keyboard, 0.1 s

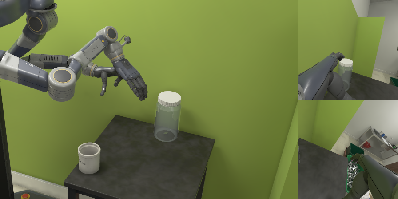R -17 831 1452, 0 100 0, 82 0 -57, 96, tips 15 -25 116, 21 118 116, 4 119 118, -13 120 114, -28 116 93. L -72 927 1652, 55 56 -61, -83 41 -38, 96, tips 15 33 109, 21 -127 109, 4 -127 110, -13 -128 107, -29 -120 89. Camera 1934, 4 51 86, 100 -7 0

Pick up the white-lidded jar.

R> a2 f8 w5 e2 L> d14 r1 w3 k5 q5 l2
